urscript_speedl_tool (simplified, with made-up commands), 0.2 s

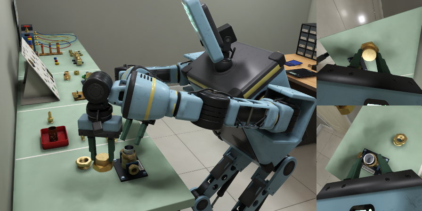R -86 541 940, -33 76 -56, -86 1 52, 48. L -149 492 755, 1 100 -1, -99 1 12, 40. Base. Camera 655, 1 40 92, 100 -2 0

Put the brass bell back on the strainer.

right: speedl(in_tool([0.022, 0.102, -0.153, -0.14, 0.01, 0.17]), a=5)
right: rq_move(116)
left: speedl(in_tool([0.000, 0.000, 0.000, 0.00, 0.00, 0.00]), a=5)
left: rq_move(190)
set_base([0.000, 0.000, 0.00])
